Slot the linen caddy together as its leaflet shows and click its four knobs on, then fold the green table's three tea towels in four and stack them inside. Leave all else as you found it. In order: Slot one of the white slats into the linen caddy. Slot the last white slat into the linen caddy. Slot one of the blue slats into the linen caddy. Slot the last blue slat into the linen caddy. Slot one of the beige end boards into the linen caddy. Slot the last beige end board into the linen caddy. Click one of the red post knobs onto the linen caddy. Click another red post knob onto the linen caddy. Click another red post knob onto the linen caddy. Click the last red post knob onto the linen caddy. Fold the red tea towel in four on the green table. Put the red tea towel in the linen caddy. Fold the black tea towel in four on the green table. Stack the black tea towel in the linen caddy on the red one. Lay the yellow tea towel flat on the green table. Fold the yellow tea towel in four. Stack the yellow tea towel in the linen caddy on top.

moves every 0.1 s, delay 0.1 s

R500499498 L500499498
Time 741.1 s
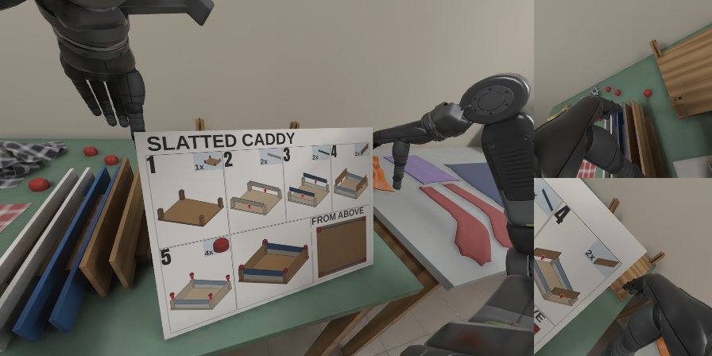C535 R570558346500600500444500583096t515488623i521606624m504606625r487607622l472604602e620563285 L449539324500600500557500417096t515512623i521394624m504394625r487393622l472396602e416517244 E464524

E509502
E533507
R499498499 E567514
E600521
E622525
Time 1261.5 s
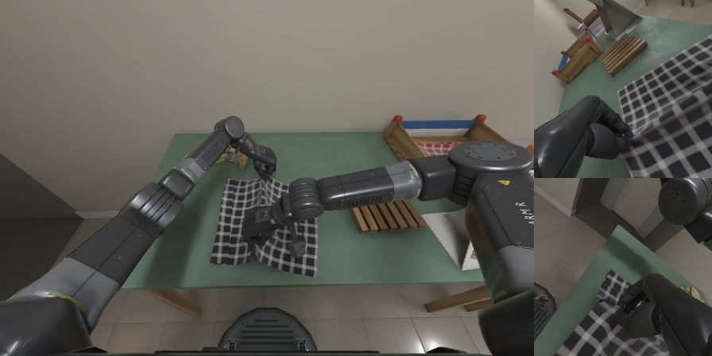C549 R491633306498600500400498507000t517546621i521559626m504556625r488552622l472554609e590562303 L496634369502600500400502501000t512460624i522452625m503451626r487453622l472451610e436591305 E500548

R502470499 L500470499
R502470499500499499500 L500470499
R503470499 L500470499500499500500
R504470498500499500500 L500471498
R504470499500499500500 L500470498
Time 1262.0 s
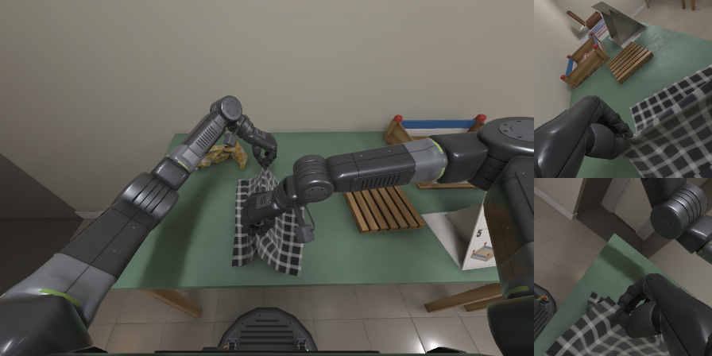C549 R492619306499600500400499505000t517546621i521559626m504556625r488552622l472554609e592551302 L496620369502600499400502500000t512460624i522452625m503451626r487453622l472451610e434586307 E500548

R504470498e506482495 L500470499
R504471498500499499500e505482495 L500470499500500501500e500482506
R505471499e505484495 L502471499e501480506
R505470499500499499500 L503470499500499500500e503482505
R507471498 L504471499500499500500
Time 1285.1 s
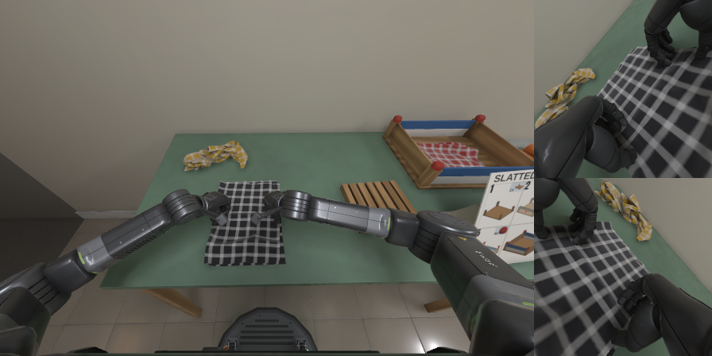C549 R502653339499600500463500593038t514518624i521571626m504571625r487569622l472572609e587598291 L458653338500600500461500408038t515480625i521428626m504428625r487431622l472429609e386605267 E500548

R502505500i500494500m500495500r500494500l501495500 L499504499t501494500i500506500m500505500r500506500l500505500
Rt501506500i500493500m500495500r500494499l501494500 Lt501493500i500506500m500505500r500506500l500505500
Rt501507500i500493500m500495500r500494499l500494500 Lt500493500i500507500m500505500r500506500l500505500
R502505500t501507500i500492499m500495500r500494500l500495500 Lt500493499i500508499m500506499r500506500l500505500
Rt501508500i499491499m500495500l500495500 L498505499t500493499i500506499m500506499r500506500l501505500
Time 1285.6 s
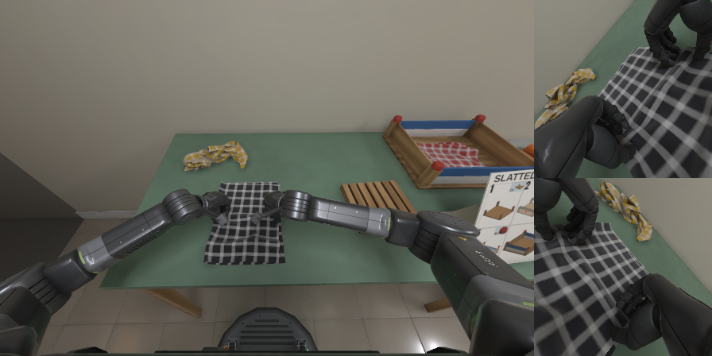C549 R502653339499600500463500593028t514521625i521564626m504564625r487560622l473564609e587598291 L458653339501600500461501408026t515474625i521433626m504435626r487440622l472437609e387605267 E500548

R502505499500501499500t501508500i499492499m500495500r501495500l500494500 Lt500493500i500503499m500505500r500506499l501505500
R502505500t501503500i500494500m500495500r501494500l500495500 Lt500495500m500504500r500506499l500505500
Ri500494500m500495500r500494500l500494500 Lt500495500m500504501r500506500l500504500
R502504501i500494499m500494499r500495500l500494500 Lt500494500m500505500l500505500
Rt500501499i500493498m500494499l500494500 Lt500494500m500505500l500505500
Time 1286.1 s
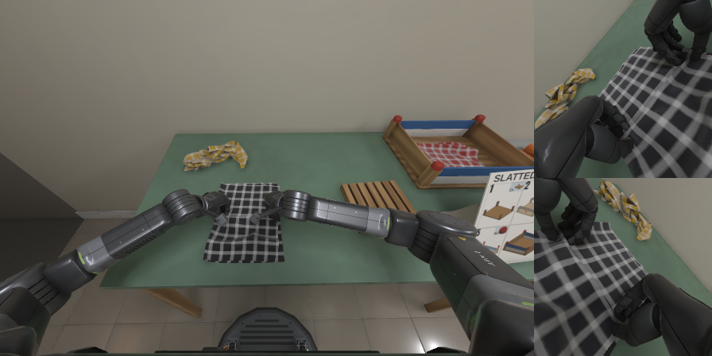C549 R502652339500600500464500593014t515526625i521554626m504556626r488551622l472555609e587598292 L458653339501600500461501408012t515466625i521436626m504442625r487449621l472444609e386605267 E500548

R502504500m500495500 Lt500493500m500506500l500505500
Rm500495500 Lt500495499i500501500m500502499r500497500l500501500
R502505500t500505500i499500500m500497500 L499505499t501483494i499508498m501505497r500496500l500497500
R502505499t501518496i499496498m500497498 Lt503470486i499515495m501509495
Rt503531490i498489495m501494496 L499504499t504462479i499519492m501512494
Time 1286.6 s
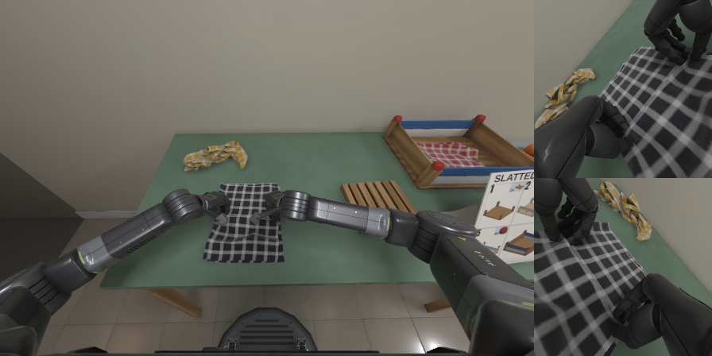C549 R502653339500600500464500593009t515525625i521547624m504550626r488547622l472549609e587598291 L458653338500600500461500408006t515463626i521438625m504445626r487451622l472450609e386605267 E500548

Rt505541482i498482491m501490494 L500503500t504467481
Rt503536483
Rt503534484 Lt503468482
Ri499479489m501491495 L500504500
Rt502535484
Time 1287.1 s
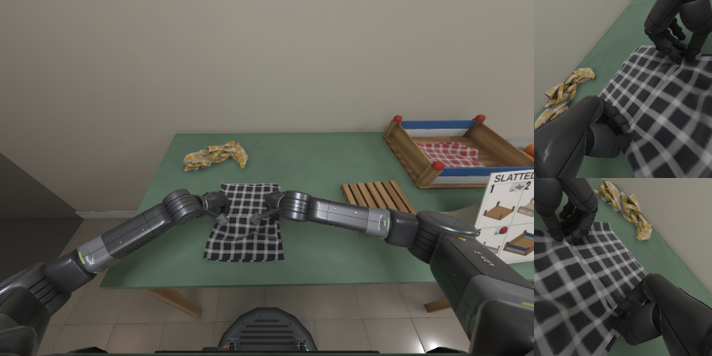C549 R502653339500600500464500593000t518533623i521549625m504548624r488547622l472549609e587598291 L458653338500600500461500408000t517456623i521442624m504447625r487449622l472447609e387605267 E500548

R502505500m500490496
Rm497491496
hold
hold
Ri498478489m500490495
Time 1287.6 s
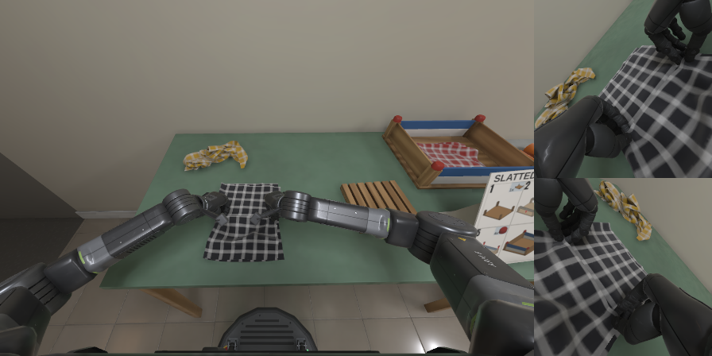C549 R502653339500600500464500593000t518534624i521549625m505548625r488547622l472549609e587598291 L458653339500600500461500408000t517456623i521442624m504447625r487449622l472447609e387605267 E500548

hold
R502504500t501531487i498480491m501491496 L500503500t502472485i499514495m500509496
R502502500t501527489i498483492m502493496 L500501500t501476489i499511496m500508497
R503499500t500525491i498485493m502493497 L500498500t501479491i499509497m500507498
R503495500t500523492i498486494 L500493499t501481492r500501500
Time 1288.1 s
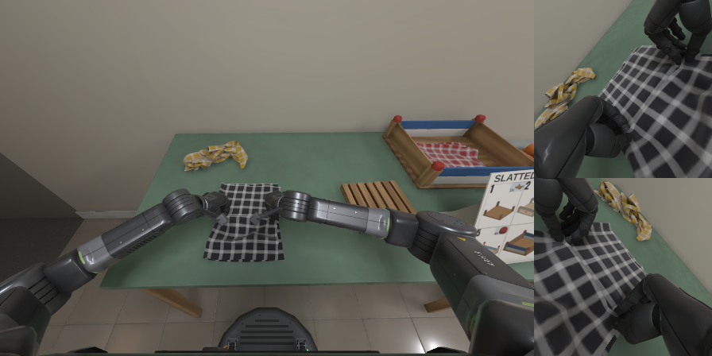C549 R502653339500600500464500593000t518533624i521549625m503547625r488547622l472549609e587598291 L458653338500600500461500408000t517455623i522442624m504448625r487449622l472447609e387605267 E500548

R502490500t499522493i497487494m500493497 L500489499t500483492i499509497l501501500
R501486499t498521493i496488495 L500486499t500484493m501505497
R501485499t499520493m501494497 L500485499i499508497
R501485499 L500484499t500485494i499508498
R501485499t500519494 L500484499m500505498
